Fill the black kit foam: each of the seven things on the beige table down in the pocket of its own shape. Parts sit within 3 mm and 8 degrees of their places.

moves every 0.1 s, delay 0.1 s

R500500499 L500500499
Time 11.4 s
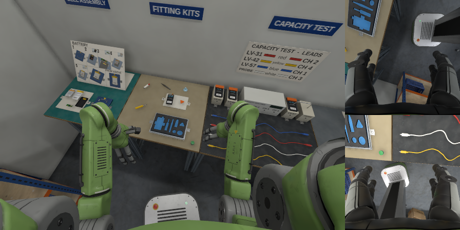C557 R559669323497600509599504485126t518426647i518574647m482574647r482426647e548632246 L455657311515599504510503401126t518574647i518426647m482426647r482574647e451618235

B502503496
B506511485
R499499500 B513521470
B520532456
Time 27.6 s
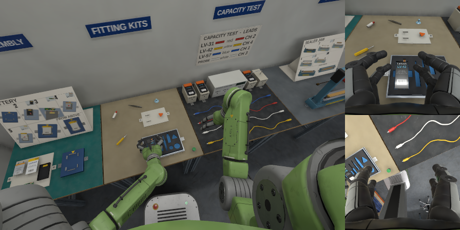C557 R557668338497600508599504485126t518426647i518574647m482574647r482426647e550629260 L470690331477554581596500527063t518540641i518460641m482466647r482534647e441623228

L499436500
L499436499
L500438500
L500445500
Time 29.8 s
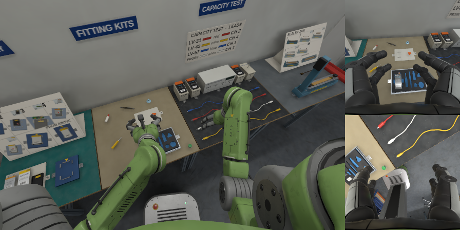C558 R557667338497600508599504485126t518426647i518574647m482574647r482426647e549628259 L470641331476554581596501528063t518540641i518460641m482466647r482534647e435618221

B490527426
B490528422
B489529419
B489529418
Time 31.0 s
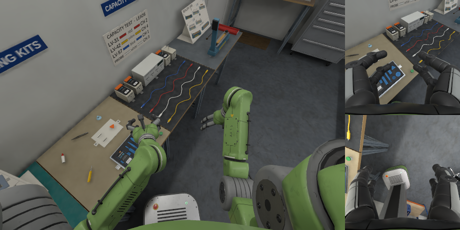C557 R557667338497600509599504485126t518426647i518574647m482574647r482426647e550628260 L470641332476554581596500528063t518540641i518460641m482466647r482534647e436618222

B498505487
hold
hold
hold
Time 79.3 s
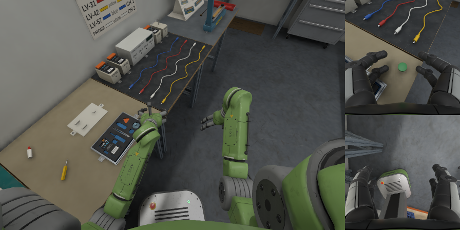C557 R557668338497600508599504485126t518426647i518574647m482574647r482426647e550629260 L477658355498560580600500502063t518540641i518461640m482461640r482540640e449643237

Lm500506504r500494504
hold
Lm500506503r500494503
Lm500507503r500493503
Lm500507503r500493503
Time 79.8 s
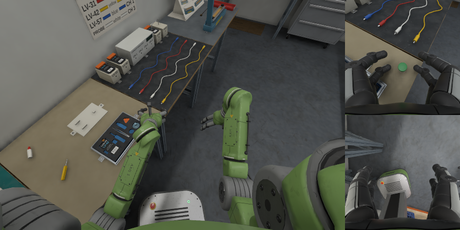C557 R557668338497600508599504485126t518426647i518574647m482574647r482426647e550629260 L477658355498560580600500502063t518540641i518461640m482466644r482534644e449643237

Lm500507503r500493503
Lm500507502r500492502
Lm500509501r500491501
Lm500511500r500489500
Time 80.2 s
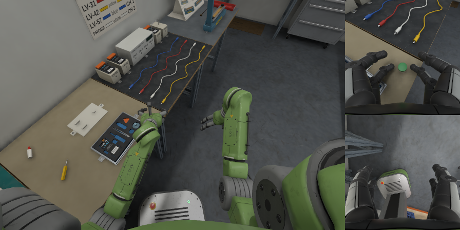C557 R557668338497600508599504485126t518426647i518574647m482574647r482426647e550629260 L477658355498560580600500502063t518539641i518461640m482474648r482526648e449643237

Lm500511499r500489499
Lm500508499
Lm500507499r500493499
Lm500511497r500489497
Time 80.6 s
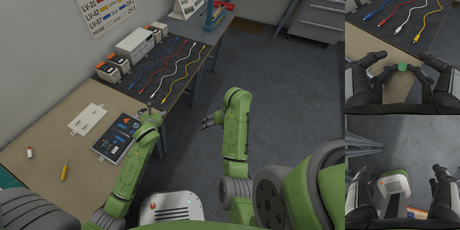C557 R557668338497600508599504485126t518426647i518574647m482574647r482426647e550629260 L477658355498560580600500502063t518539641i518461640m482482648r482517648e449643237

L499494499m500514496r500486496
L498488498500499500500m500516494r500484494
L494481494500497500500
L487478488500495500500m500516494r500484494
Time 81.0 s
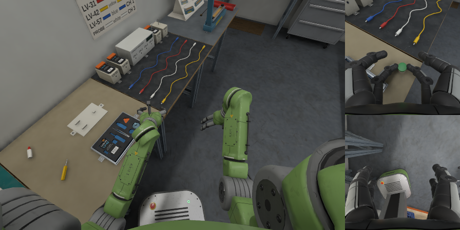C557 R557668338497600508599504485126t518426647i518574647m482574647r482426647e550629260 L477655354498560580600500503063t518539641i518461640m482483648r482517648e449642237

L477479480500491500500
L468483472500487500500
L463488468500484500500
L461494467500483500500
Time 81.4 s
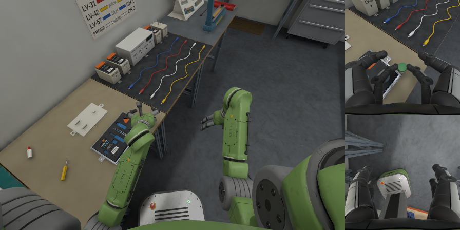C557 R557668338497600508599504485126t518426647i518574647m482574647r482426647e550629260 L466647345487560579599500517063t518539641i518461640m482484648r482516648e447641232

L466500471500486500500e491499477
Re500499500 L473505476500490500500
L481509484500493501500
L488510490
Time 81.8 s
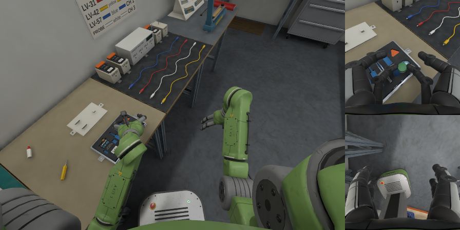C557 R557667338497600508599504485126t518426647i518574647m482574647r482426647e550629260 L453647334474560575594499533063t518539641i518461640m482484648r482516648e444640222

L494511494
L498507498500499500500
L500505499
hold
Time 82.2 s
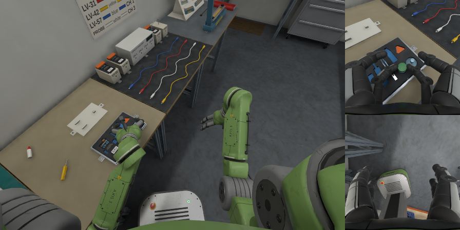C557 R557668338497600508599504485126t518426647i518574647m482574647r482426647e550629260 L451651333471560575593500536063t518539641i518461640m482484648r482516648e442639218

hold
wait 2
L499503499
L499507499
L500508499
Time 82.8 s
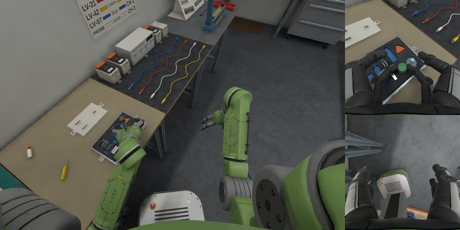C557 R557668338497600508599504485126t518426647i518574647m482574647r482426647e550629260 L451652333471560574593500536063t518539641i518461640m482484648r482516648e442639218

L500506499
L500504500
L500503500
hold
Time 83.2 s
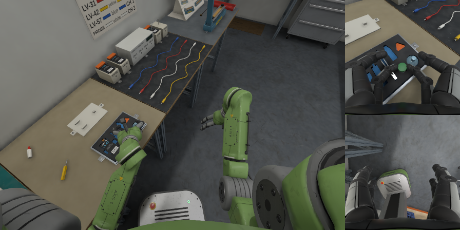C557 R557668338497600508599504485126t518426647i518574647m482574647r482426647e550629260 L451655332471560574593500536063t518539641i518461640m482484648r482516648e442639217

hold
hold
L500500499
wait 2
Lm500491500r500509500
hold
Lm500491499r500509499
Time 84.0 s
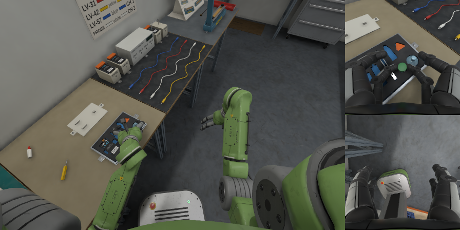C557 R557668338497600508599504485126t518426647i518574647m482574647r482426647e550629260 L451655333471560574593500536063t518539641i518461640m482481648r482519648e442639217

hold
Lm500500499r500500499
Lm500502500r500498500
hold
Lr500498500
hold
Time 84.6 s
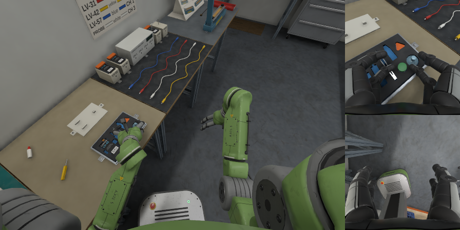C557 R557668338497600508599504485126t518426647i518574647m482574647r482426647e550629260 L451655333471560574593500536063t518539641i518461640m482477647r482523647e442639217

hold
L500493499t500497497i500506492m500485492r500515492
L498486499t500492492i500512491m500491485r500510485
L487482499499497500500t500490491i500512492m500494485r500507485
L473482499498493500500i500510497m500503491r500497491
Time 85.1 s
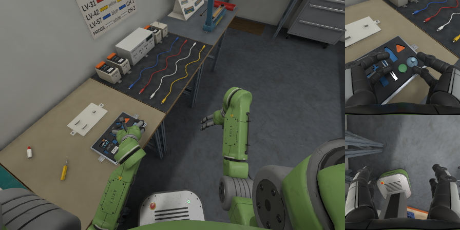C557 R557668338497600508599504485126t518426647i518574647m482574647r482426647e550629260 L450652333471560574593500536048t518534635i518469633m482469637r482531637e442639217

L457485501496490499500t500496497m500508497r500492497
L445489503494488499500i500505500m500506499r500494499
L437493504493488498500t500496499m500506499r500494499
L434495504494489497500t500494500e514504533
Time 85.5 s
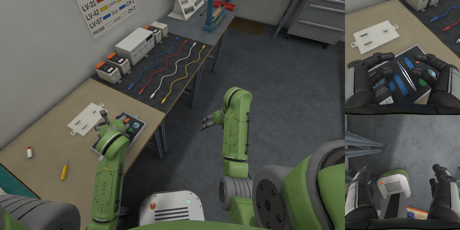C557 R557667338497600508599504485126t518426647i518574647m482574647r482426647e550629260 L431646333462566565587502549034t518528631i518477631m482475631r482525631e448639222

L433496503494492497500t500495500i500502499m500502499r500498499
L432497501495494496500t500493498i500509496m500508497r500492497
L432498497497497496500t500498500i500500499m500501500r500499500
L433499493499499497500t500498499i500505498m500507498r500494498
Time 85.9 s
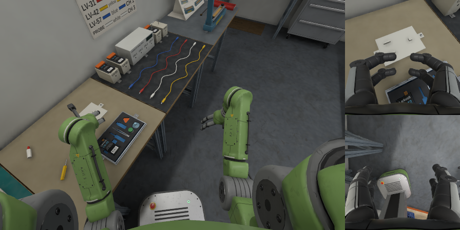C557 R557667338497600508599504485126t518426647i518574647m482574647r482426647e550628260 L406645334460572557582501557025t518522630i518480630m482479630r482521630e452639236

L434500487501501498500t500502501i500496502m500497502r500503502
L434500482504503499500
L437502475506504501500
L440503470508503504500
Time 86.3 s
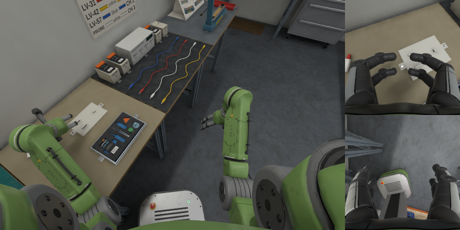C557 R557667338497600508599504485126t518426647i518574647m482574647r482426647e550628260 L375645329465572559584496555025t518521630i518480630m482480630r482521630e446638244

L443505465509502506500
Re500499500 L446507463508501508500e490508496
L452510465507499508500
L460511471505498507500
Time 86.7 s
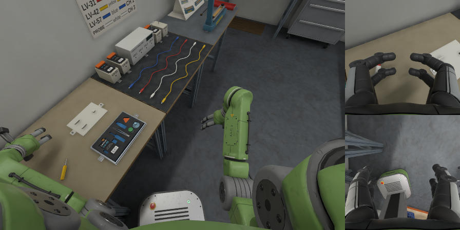C557 R557666338497600508599504485126t518426647i518574647m482574647r482426647e550627260 L352647315461562568586497551026t518522631i518479631m482479631r482522631e441639244

L470512480503498505500
L478513488502498503500
L487512494
L494509497
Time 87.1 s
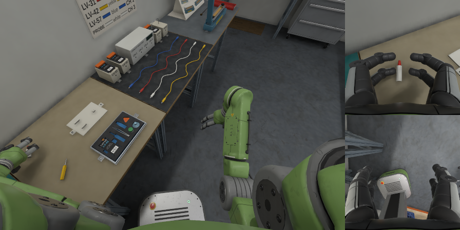C557 R557666338497600508599504485126t518426647i518574647m482574647r482426647e550627260 L340652308457557570585500553026t518522631i518479631m482479631r482522631e438640243

L499505498
L501502499
L501501499
hold
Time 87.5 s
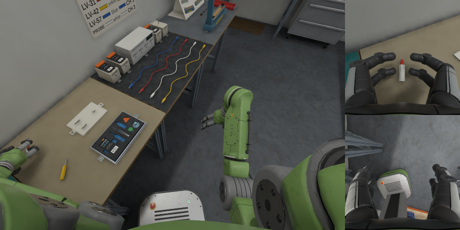C557 R557666338497600508599504485126t518426647i518574647m482574647r482426647e550627260 L339654307456557570585500553026t518522631i518479631m482479631r482522631e437641243

hold
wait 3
L501498500
hold
L501499500
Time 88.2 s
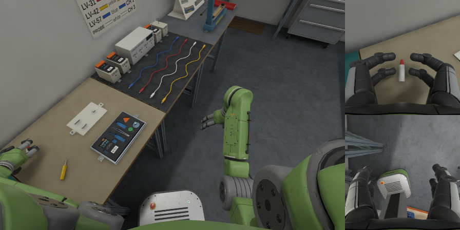C557 R557666338497600508599504485126t518426647i518574647m482574647r482426647e550627260 L339654308456557570585500553026t518522631i518479631m482479631r482522631e437641243

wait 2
L500503500
L498507502500499500500
L498510502
L499510501499500500500
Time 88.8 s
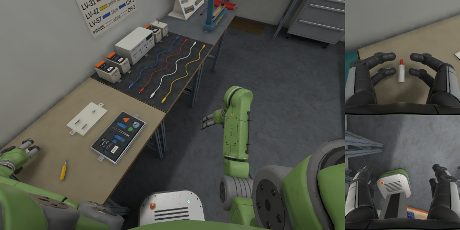C557 R557666338497600508599504485126t518426647i518574647m482574647r482426647e550627260 L338656308456557570584500554026t518522631i518479631m482479631r482522631e437641243

L500508500
L500505500
L500503499
L500502499
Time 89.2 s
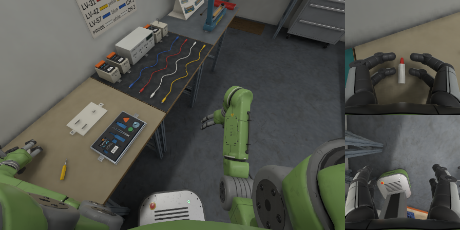C557 R557666338497600508599504485126t518426647i518574647m482574647r482426647e550627260 L338660309456557569584500554026t518522631i518479631m482479631r482522631e437641243

L501501499
hold
hold
hold
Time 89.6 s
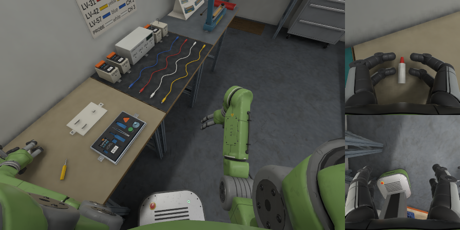C557 R557666338497600508599504485126t518426647i518574647m482574647r482426647e550627260 L338661309456557569584500554026t518522631i518479631m482479631r482522631e438641243

Lt500493500i500505500m500505500r500495500
hold
Li500505500m500505500r500495500
Lt500497500i500505500m500505500r500495500
Li500505500m500505500r500495500
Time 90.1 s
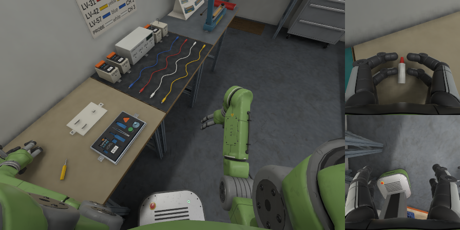C557 R557666338497600508599504485126t518426647i518574647m482574647r482426647e550627260 L338661309456557569584500554015t518515631i518484631m482484631r482517631e438641243

Lt500498500i500505500m500505500r500495500
Lt500497500i500505500m500500499r500499500
Lt500496500i500505500m500500499r500500499
Lt500496500i500505500
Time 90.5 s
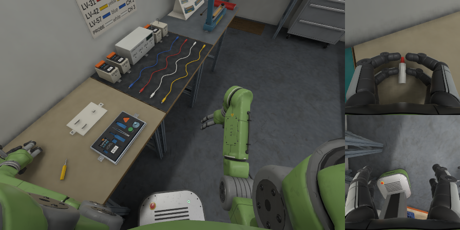C557 R557666338497600508599504485126t518426647i518574647m482574647r482426647e550627260 L338661309456557569584500554006t518512631i518490631m482485631r482514632e437641243

Lt500496500i500505500
Lt500496500i500504500
Lt500496500
Lt500498500i500501500
Lt500500498i500504497m500504498r500496498
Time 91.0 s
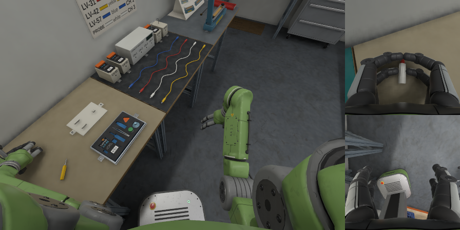C557 R557666338497600508599504485126t518426647i518574647m482574647r482426647e550627260 L338661309456557569584500554000t518507631i518494632m482485631r482515631e438641243

L501496499t500500498
L501489500t500498498i500505497m500505498r500496498
L506484502498503503500t500498499m500504499r500496499
L515483505493508506500
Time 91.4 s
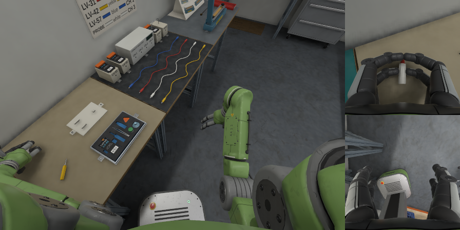C557 R557666338497600508599504485126t518426647i518574647m482574647r482426647e550627260 L338659309456557569584500554000t518508630i518495630m482486630r482514630e437641243

L524486508487514511500
L529489510483519515500
L531492511481523517500
L531495510480525517500m500504498
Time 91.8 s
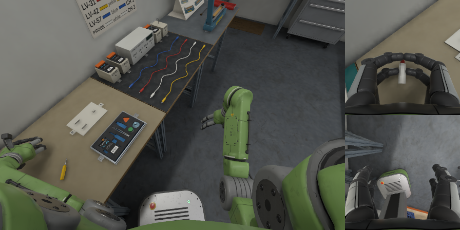C557 R557666338497600508599504485126t518426647i518574647m482574647r482426647e550627260 L347653312459562567591521536000t518508630i518495630m482486631r482514631e440641244

L530497509479527518500
L529498508479527518500
L527499507480528518500i500503498
L526500506481528517500t500499499
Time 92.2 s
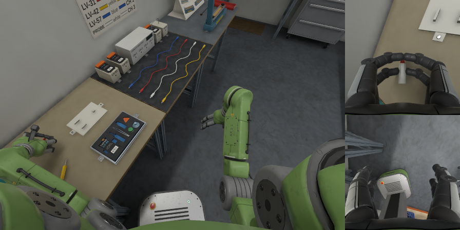C557 R557666338497600508599504485126t518426647i518574647m482574647r482426647e550627260 L361652316466572560584552486000t518508630i518495630m482486631r482514631e442640244

L525501505481528517500
L524501504481528517500
L522501503482529517500
L521501502482529516500
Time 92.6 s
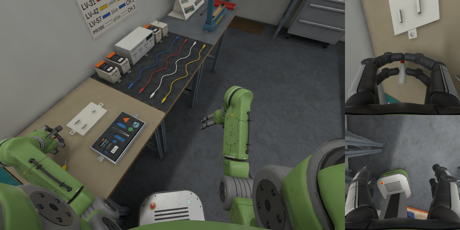C557 R557666338497600508599504485126t518426647i518574647m482574647r482426647e550627260 L371653318469580552554560441000t518508630i518496630m482486631r482514631e444640244

L521501501482529516500
L520501501482529516500
L519501501482530515500
L518501501482530515500i500502499
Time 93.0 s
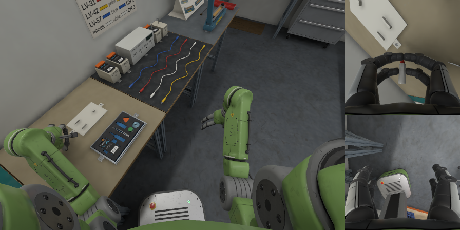C557 R557666338497600508599504485126t518426647i518574647m482574647r482426647e550627260 L379654319469585543509548413000t518508630i518496630m482486631r482514631e445640245

L517501501482530515500
L516501500482530515500
L515500500483530514500
L515499500483530514500
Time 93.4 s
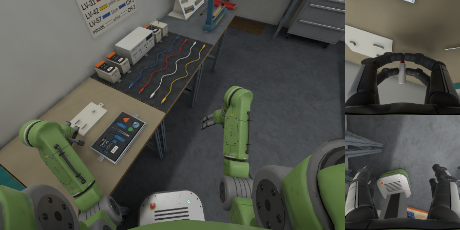C557 R557666338497600508599504485126t518426647i518574647m482574647r482426647e550627260 L386654319467588534461521410000t518508630i518495630m482486631r482514631e446640245

L514499501482530514500t500499499
L514499501482530514500
L513498501482530514500
L513498502482530513500
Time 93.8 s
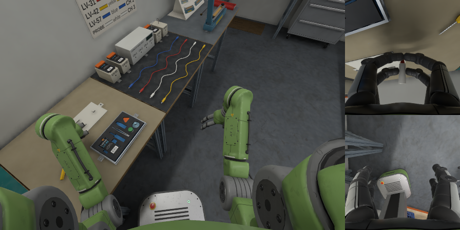C557 R557666338497600508599504485126t518426647i518574647m482574647r482426647e550627260 L392654319462588527426488434000t518509630i518495630m482486631r482514631e447641246

L512498503481531513500
L512498503481531514500
L513497504482530514500
L513496504482530513500
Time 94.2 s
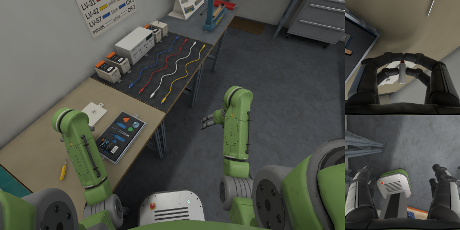C557 R557666338497600508599504485126t518426647i518574647m482574647r482426647e550627260 L397654321455586522411459479000t518509630i518495630m482486631r482514631e448641246

L513496505481530513500
L513497506481530514500
L514497507481529514500
L515496508480529514500
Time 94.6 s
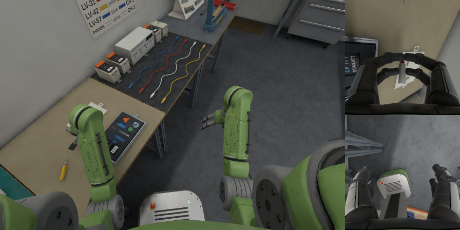C557 R557666338497600508599504485126t518426647i518574647m482574647r482426647e550627260 L402652323447582520423443530000t518509630i518495630m482486631r482514631e449642247

L516496509480529514500
L517496509481529515500
L518497509481529515500
L519497510480529515500
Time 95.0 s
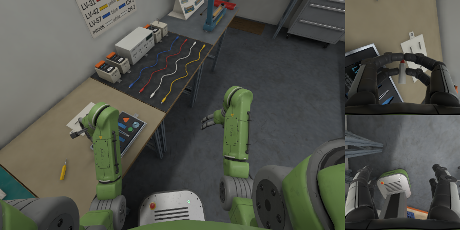C557 R557666338497600508599504485126t518426647i518574647m482574647r482426647e550627260 L409650327438576521457445572000t518509630i518495630m482486631r482514631e450642248

L521498511480528516500
L523499512480528517500
L525499513480527517500
L527500514480527517500
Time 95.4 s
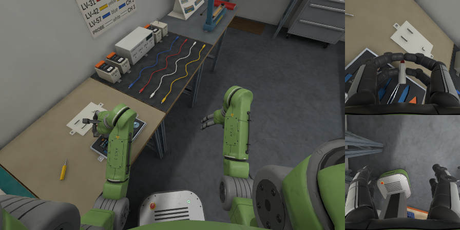C557 R557666338497600508599504485126t518426647i518574647m482574647r482426647e550627260 L418649332431567527503465594000t518509630i518495630m482486631r482514631e451643248

L528501513482526516500
L527502512484523515500
L525504510489518512500
L522506508494512507500
